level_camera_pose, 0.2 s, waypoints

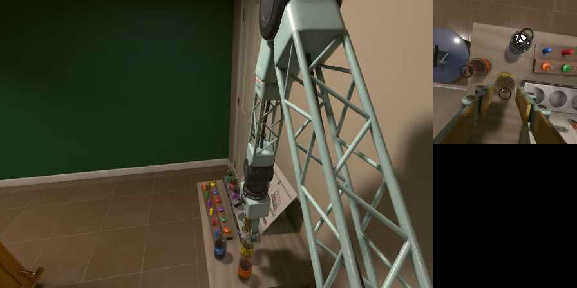R 142 782 551, 0 100 0, -16 0 99, 50. Base. Camera 967, 0 52 85, 100 0 0
R535696388500600500484500599050 B500500500

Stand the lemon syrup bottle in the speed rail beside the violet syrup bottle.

R535698388500600500484500599010
